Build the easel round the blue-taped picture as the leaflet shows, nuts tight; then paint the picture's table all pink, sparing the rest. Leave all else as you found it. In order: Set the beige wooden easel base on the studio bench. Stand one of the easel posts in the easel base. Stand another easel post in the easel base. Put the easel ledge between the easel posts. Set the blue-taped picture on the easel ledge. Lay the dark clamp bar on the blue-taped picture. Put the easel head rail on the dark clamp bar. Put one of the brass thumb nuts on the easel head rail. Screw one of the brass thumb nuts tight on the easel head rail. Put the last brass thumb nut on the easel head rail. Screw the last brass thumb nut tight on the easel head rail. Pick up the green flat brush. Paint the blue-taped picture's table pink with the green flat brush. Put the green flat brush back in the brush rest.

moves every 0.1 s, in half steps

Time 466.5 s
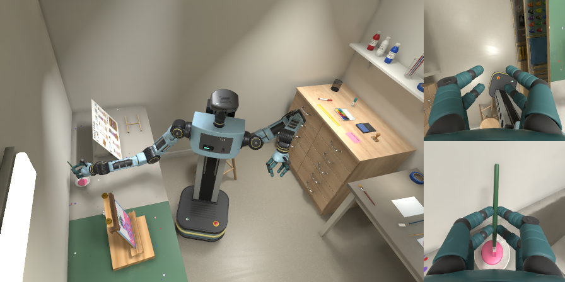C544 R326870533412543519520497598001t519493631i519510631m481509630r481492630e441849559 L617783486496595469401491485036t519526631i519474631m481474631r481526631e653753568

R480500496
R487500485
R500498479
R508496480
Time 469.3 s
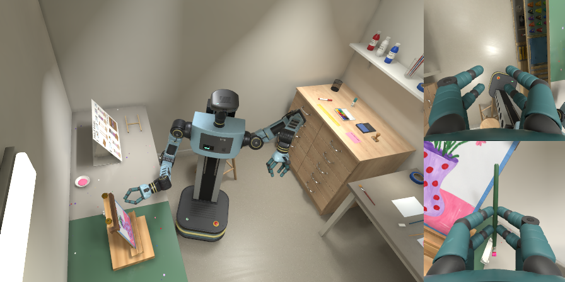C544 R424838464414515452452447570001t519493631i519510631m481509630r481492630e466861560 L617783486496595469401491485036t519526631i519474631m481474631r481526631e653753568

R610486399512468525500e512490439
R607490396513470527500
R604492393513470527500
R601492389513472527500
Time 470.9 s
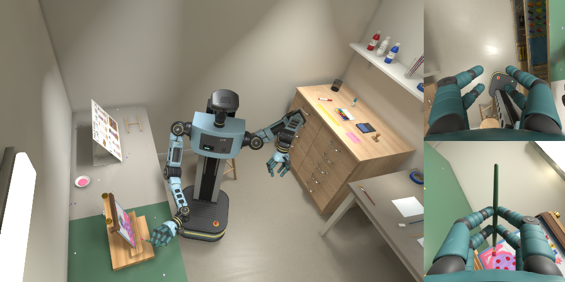C544 R468837406439493421462415537001t519493631i519510631m481509630r481492630e478845523 L618783486496595469401491485036t519526631i519474631m481474631r481526631e653753568

hold
hold
R482504495
R467510488
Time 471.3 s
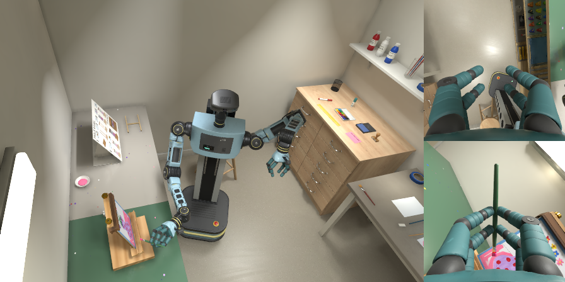C544 R467838406440493421462415537001t519493631i519510631m481509630r481492630e477845523 L618783486496595469401491485036t519526631i519474631m481474631r481526631e653753568

R455514483
R455514483501500502500
R463510489
R475508493
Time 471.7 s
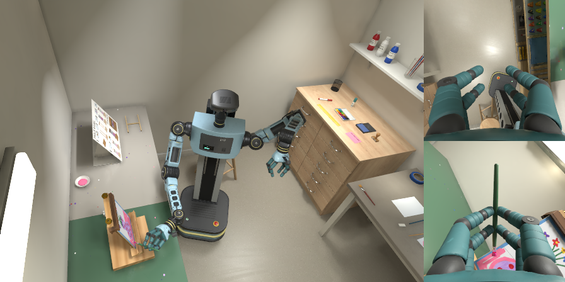C544 R459840403439492421463415537001t519493631i519510631m481509630r481492630e475843521 L618783486496595469401491485036t519526631i519474631m481474631r481526631e653753568

R482504497
R487502498
hold
R494502502
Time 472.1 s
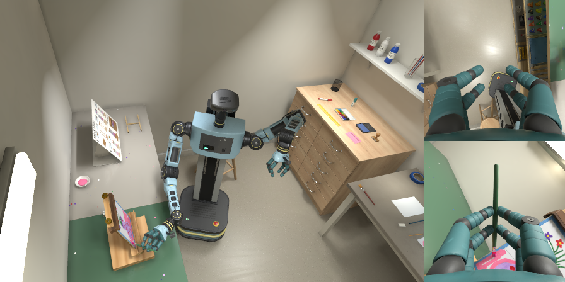C544 R458841402440492421462415537001t519493631i519510631m481509630r481492630e474843520 L618783486496595469401491485036t519526631i519474631m481474631r481526631e653753568

R501514504
R504528505
R508538506
R508538506
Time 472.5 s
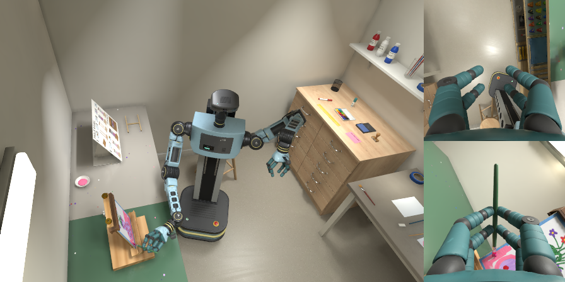C544 R459846402439492421463415537001t519493631i519510631m481509630r481492630e475843521 L618783486496595469401491485036t519526631i519474631m481474631r481526631e653753568

R506528504
R499514504
R494504513
R490500522
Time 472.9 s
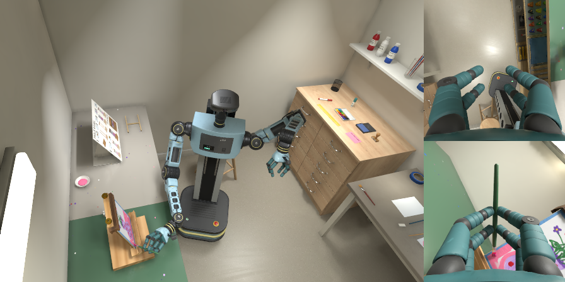C544 R459849404439493421463415537001t519493631i519510631m481509630r481492630e475843521 L618783486496595470401491485036t519526631i519474631m481474631r481526631e653753568

R487500530
R487500530
R490500520500500500500
hold
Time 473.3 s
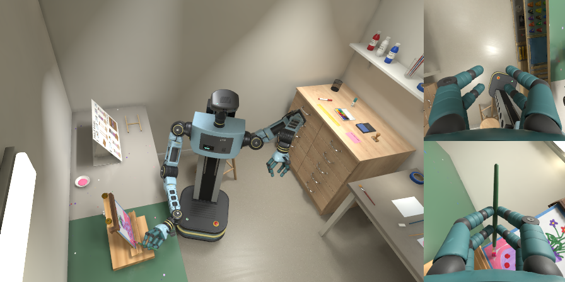C544 R458849408440493421462415536001t519493631i519510631m481509630r481492630e473847526 L618783486496595469401491485036t519526631i519474631m481474631r481526631e653753568

R497494499
R498488492
R498484488
R498482488
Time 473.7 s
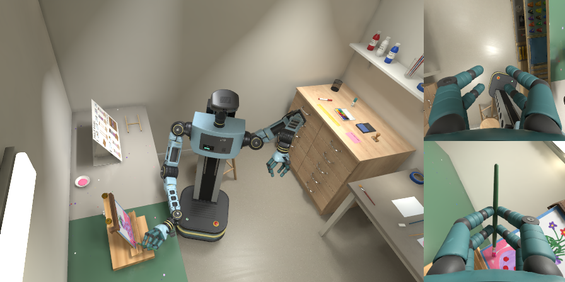C544 R457847406439493421462415536001t519493631i519510631m481509630r481492630e473846524 L618783486496595469401491485036t519526631i519474631m481474631r481526631e653753568

R498480492
R494476496
R491468497
R489462497e487490494
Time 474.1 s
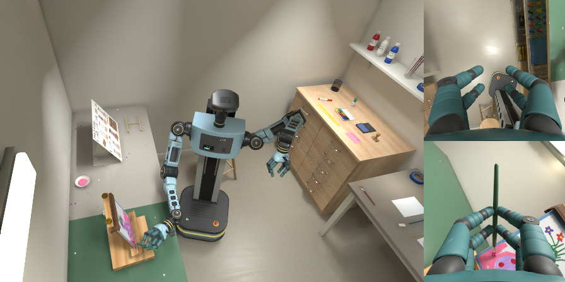C544 R457843405439493421462415536001t519493631i519510631m481509630r481492630e473845523 L618783486496595469401491485036t519526631i519474631m481474631r481526631e653753568

R487460498e487490494
R489460497e489492493
R489466499
R492474501
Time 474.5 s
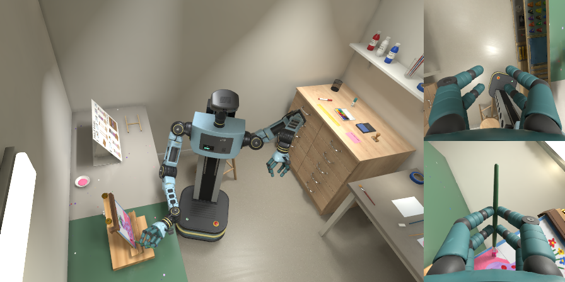C544 R455836404439493421462415536001t519493631i519510631m481509630r481492630e471844522 L618783486496595469401491485036t519526631i519474631m481474631r481526631e653753568

R490480508
R489484512
R487486519
R487486519
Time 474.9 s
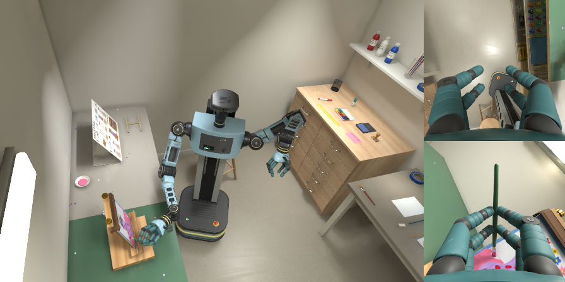C544 R454834406440493421462415536001t519493631i519510631m481509630r481492630e470845524 L618783486496595470401491485036t519526631i519474631m481474631r481526631e653753568

hold
hold
R503500491t500525485i499461470m499462471r499537470
R509504476
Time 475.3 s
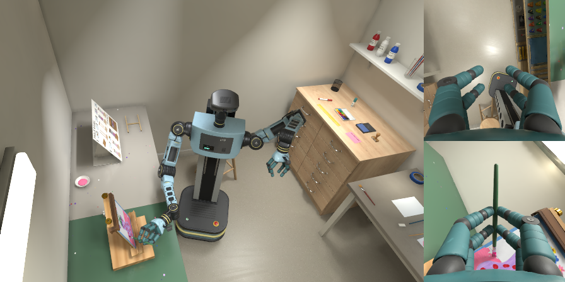C544 R453833406439493421462415536001t519493631i519510631m481509630r481492630e469845524 L618783486496595469401491485036t519526631i519474631m481474631r481526631e653753568

R514506466
R516508465
R512506477
hold
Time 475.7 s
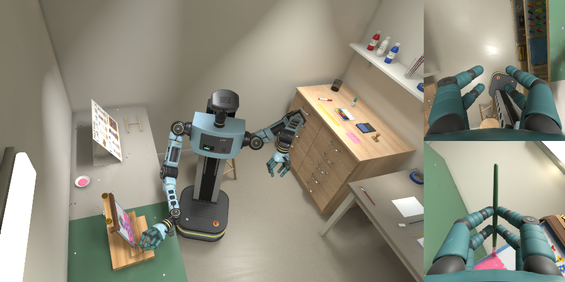C544 R456834400439493421463415537001t519493631i519510631m481509630r481492630e473841519 L618783486496595469401491485036t519526631i519474631m481474631r481526631e653753568

hold
R497498503
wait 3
R494500502
hold
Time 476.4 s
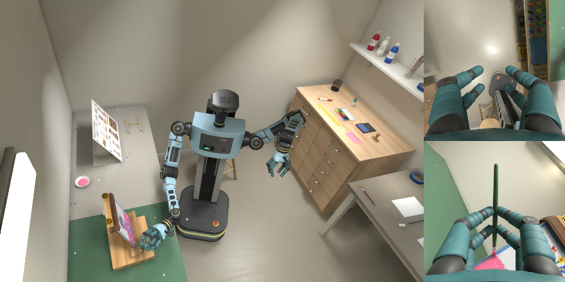C544 R456834400439493421462415536001t519493631i519510631m481509630r481492630e473841519 L618783486496595469401491485036t519526631i519474631m481474631r481526631e653753568

hold
hold
R504498505
R509496510497500499500
R507498521
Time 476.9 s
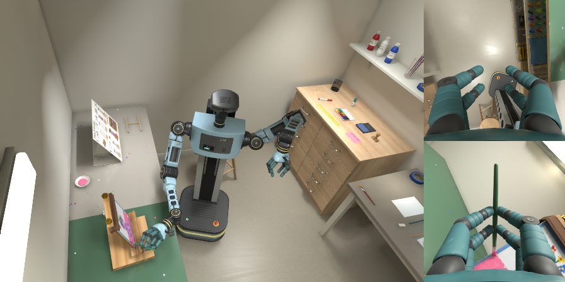C544 R457834401439493421462415537001t519493631i519510631m481509630r481492630e473841519 L618783486496595469401491485036t519526631i519474631m481474631r481526631e653753568

R497500528
R486504521
R480504509
R485504501
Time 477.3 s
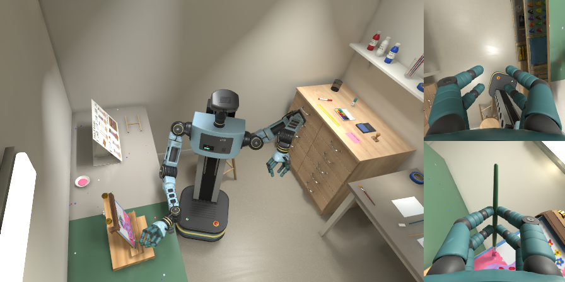C544 R455835404439493421462415537001t519493631i519510631m481509630r481492630e471844522 L618783486496595469401491485036t519526631i519474631m481474631r481526631e653753568

R490502501
R492500509
R489500518
R488494521
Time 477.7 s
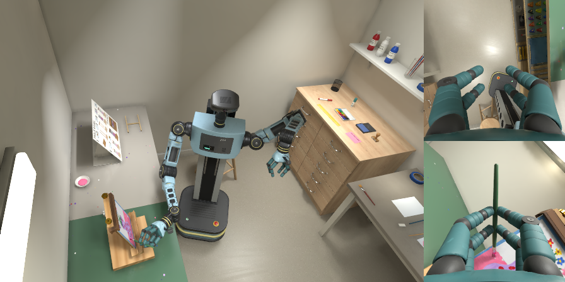C544 R454835405439493421462415537001t519493631i519510631m481509630r481492630e470844523 L618783486496595470401491485036t519526631i519474631m481474631r481526631e653753568

R487490519
R487486517
R488486514
R490490509
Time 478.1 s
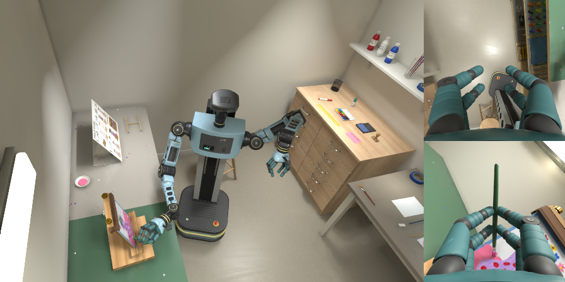C544 R453833408439493421462415537001t519493631i519510631m481509630r481492630e469846525 L618783486496595470401491485036t519526631i519474631m481474631r481526631e653753568

R494494506
hold
hold
hold
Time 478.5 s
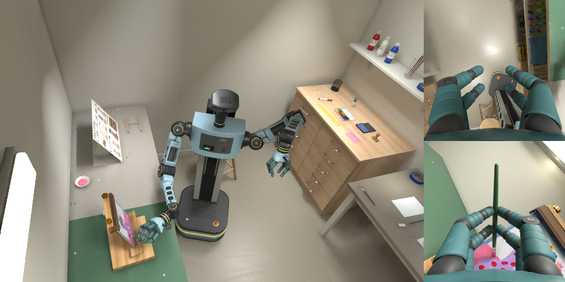C544 R452833408439493421462415537001t519493631i519510631m481509630r481492630e468846526 L618783486496595469401491485036t519526631i519474631m481474631r481526631e653753568

R510496505
R525492511501498502500
R543484524500498500500
R548478539499502496500
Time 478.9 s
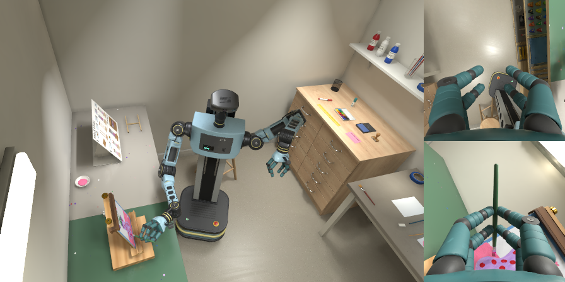C544 R456832410440493421462415537001t519493631i519510631m481509630r481492630e470847527 L617783486496595470401491485036t519526631i519474631m481474631r481526631e653753568

R519478572494512483500
R478480600490524470500e507532542
R441488616484534459500e505532547
R421492618481542454500e510526543
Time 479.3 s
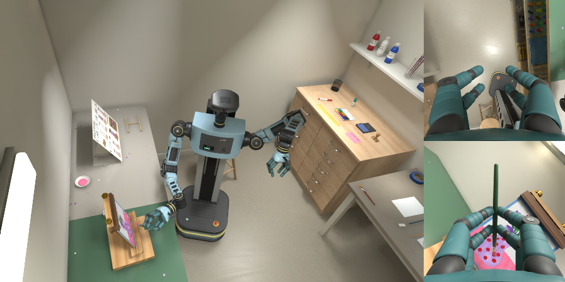C544 R455828425431499428454424545001t519493631i519510631m481509630r481492630e471853534 L618783486496595470401491485036t519526631i519474631m481474631r481526631e653753568

R413500615478546452500e516522537
R408506612478548452500e518518530
R405510609475550456500e516514522
R402512606474552460500e514510517
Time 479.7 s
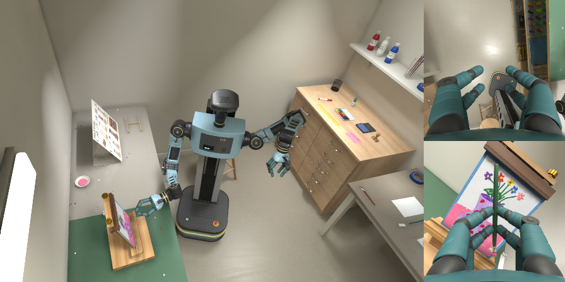C544 R439829445416514448450446567001t519493631i519510631m481509630r481492630e474857541 L618783486496595470401491485036t519526631i519474631m481474631r481526631e653753568

R399516602474554464500e510506511
R396518599474554466500e506504506
R393520598473554469500e501502504
R392520596474554473500e496500499
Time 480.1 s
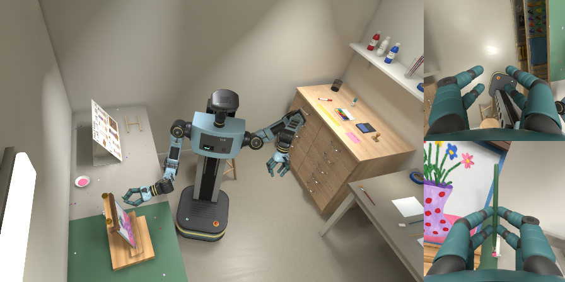C544 R421832463407526473465467588001t519493631i519510631m481509630r481492630e475858543 L618783486496595469401491485036t519526631i519474631m481474631r481526631e653753568

R389522593474552479500e489498499
R389524591475550481500e484496497
R388526589478548484500e478496497
R388526589479546486500e473494496
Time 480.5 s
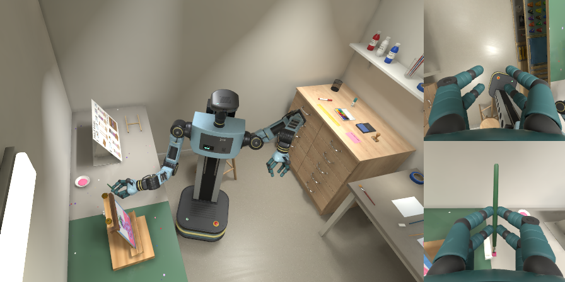C544 R401837479407536496490485598001t519493631i519510631m481509630r481492630e472858543 L618783486496595469401491485036t519526631i519474631m481474631r481526631e653753568

R387528587480542490500e468492498
R385528586483538493500e465490501
R384530584485532494500e458492507
R384530584491524497500
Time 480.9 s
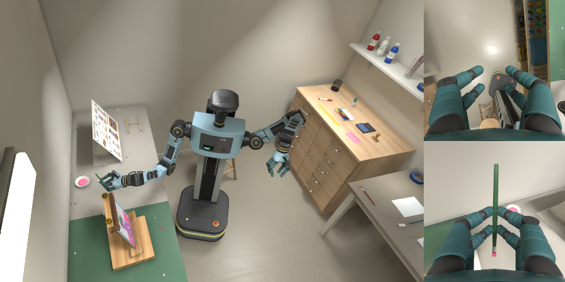C544 R381842495410541514513495599001t519493631i519510631m481509630r481492630e466857544 L617783486496595469401491485036t519526631i519474631m481474631r481526631e653753568

R382530585493514498500
R382530583
R381532581
R383532580e447488536
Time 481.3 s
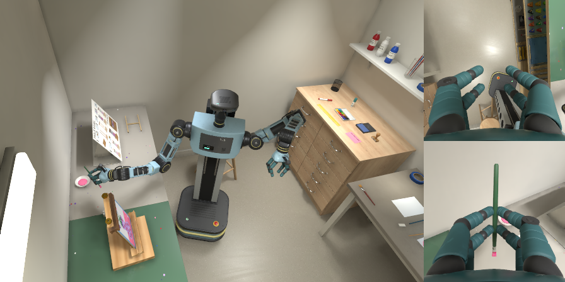C544 R360848509411543518519498598001t519493631i519510631m481509630r481492630e458856548 L617783486496595469401491485036t519526631i519474631m481474631r481526631e653753568

R382532578e444484535
R380530577e441478532
R379532575e439472526
R383530574e438466522
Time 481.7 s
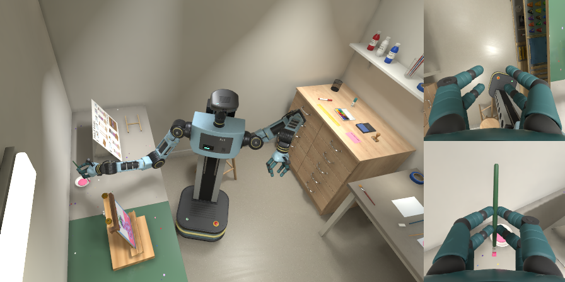C544 R339854522411542519519497598001t519493631i519510631m481509630r481492630e447852554 L617783486496595469401491485036t519526631i519474631m481474631r481526631e653753568

R402524561e446468515
R429518546e459472509
R461510528e477484506
Re489492504
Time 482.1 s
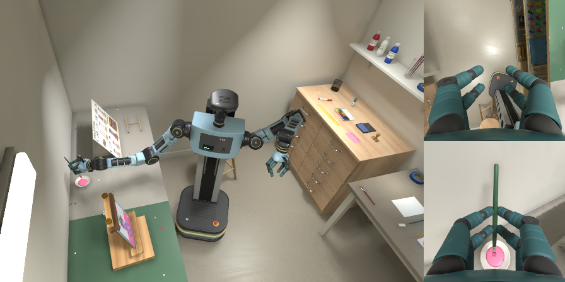C544 R324858531411542518519498598001t519493631i519510631m481509630r481492630e440847556 L617783486496595469401491485036t519526631i519474631m481474631r481526631e653753568

hold
hold
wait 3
R503498501
R504498501
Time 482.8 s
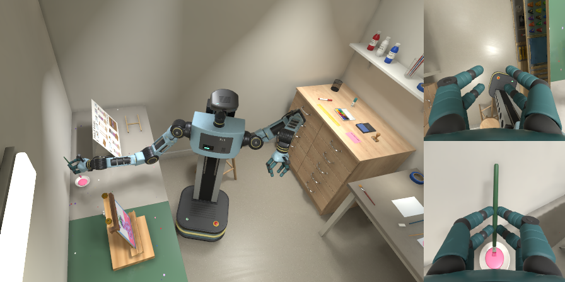C544 R324858531411542518519498598001t519493631i519510631m481509630r481492630e439847556 L617783486496595469401491485036t519526631i519474631m481474631r481526631e653753568

hold
hold
hold
R509516501500502500500
R515536501
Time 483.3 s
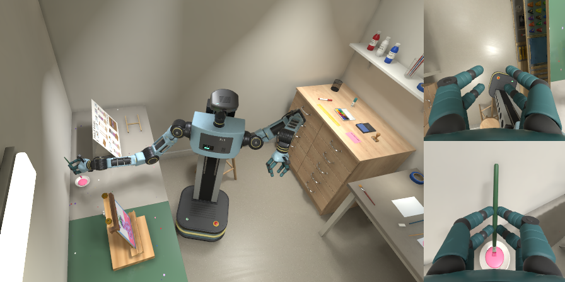C544 R325859531411543519519498598001t519493631i519510631m481509630r481492630e440847556 L617783486496595469401491485036t519526631i519474631m481474631r481526631e653753568

R519548500
R517550501
R513542500
R505532503
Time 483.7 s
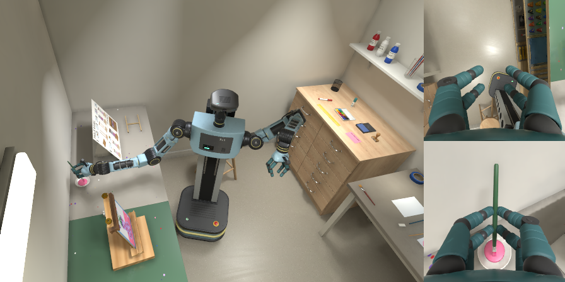C544 R327868531411542519520498598001t519493631i519510631m481509630r481492630e443850557 L617783486496595469401491485036t519526631i519474631m481474631r481526631e653753568

R499518511
R494508519
R487500517
R480498511
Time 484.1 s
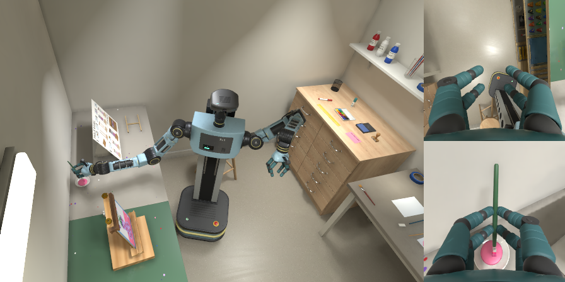C544 R326870533412543519520498598001t519493631i519510631m481509630r481492630e443850557 L617783486496595469401491485036t519526631i519474631m481474631r481526631e653753568

R480498496
R486498483
R500498479
R510496480
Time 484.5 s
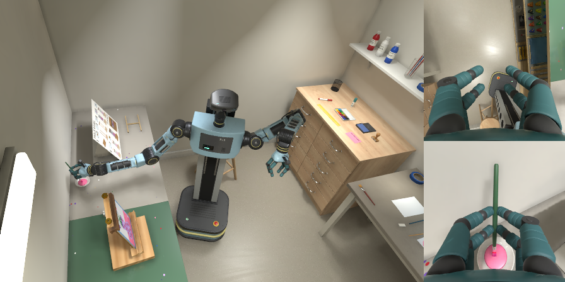C544 R323870530412543519520498598001t519493631i519510631m481509630r481492630e440847555 L617783486496595469401491485036t519526631i519474631m481474631r481526631e653753568

R511488488
R508474498500500500500
R504448507e496500508
R512432511e499504511
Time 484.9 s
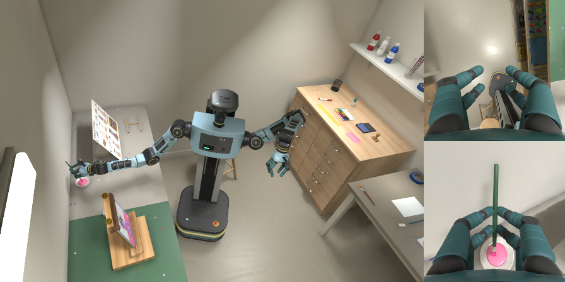C544 R325864530412543519520498598001t519493631i519510631m481509630r481492630e441848555 L617783486496595469401491485036t519526631i519474631m481474631r481526631e653753568

R547434489e520518504
R586450459e546530491
R614466436502498499500e562538484
R623474426504494501500e567536485
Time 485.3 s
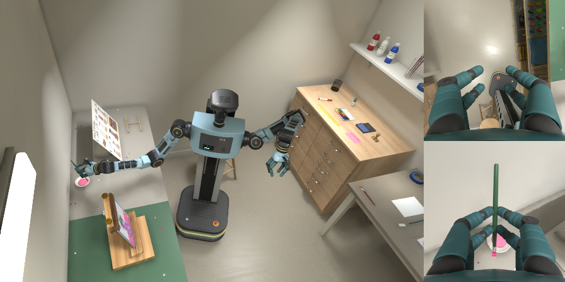C544 R340855522411543518519497598001t519493631i519510631m481509630r481492630e447852555 L617783486496595470401492485036t519526631i519474631m481474631r481526631e653753568

R626478423507484502500e567536499
R627478425512474505500e566534514
R626478428517466507500e561532526
R625480426520462508500e557526532
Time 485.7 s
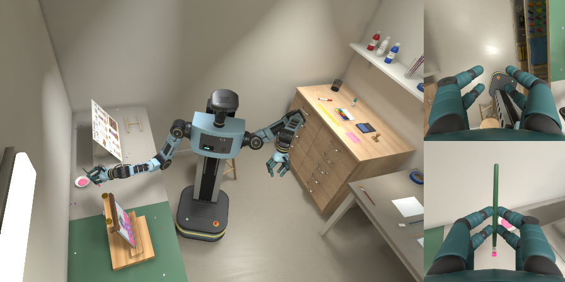C544 R362851508408539506502490599001t519493631i519510631m481509630r481492630e459858556 L617783486496595470401492485036t519526631i519474631m481474631r481526631e653753568

R624480424521458512500e550522536
R624480424521456514500e542516539
R624480424522454516500e536514539
R624482422523454520500e526510536
